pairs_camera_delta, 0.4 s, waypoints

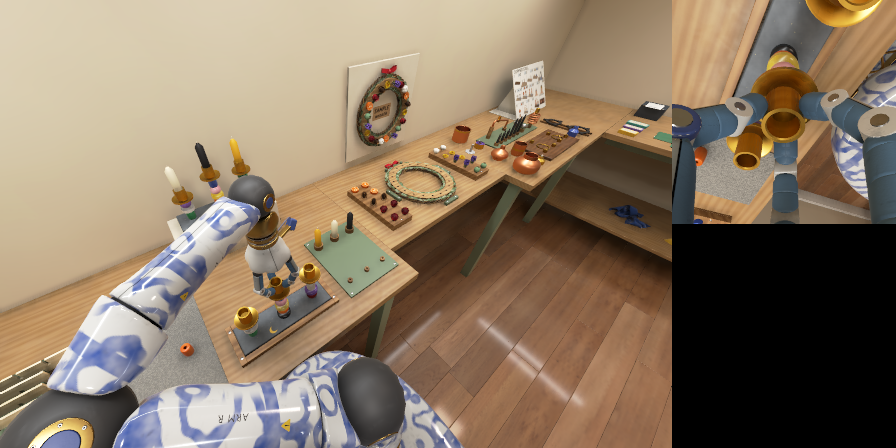R -140 138 608, 0 72 69, 55 58 -60, 25, tips 0 -21 145, 18 10 147, -16 11 147. Base. Camera 684, 0 -72 -69

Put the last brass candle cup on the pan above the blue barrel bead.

position x=+0 y=+1 z=+1 rotation rx=+0.0 ry=-0.3 rz=-0.3 grip=+13 thumb thumb_x=+0 thumb_y=-7 thumb_z=+1 index index_x=+6 index_y=+4 index_z=+0 middle middle_x=-7 middle_y=+4 middle_z=+0 | base forward=+0 left=+0 turn_left=+0.0
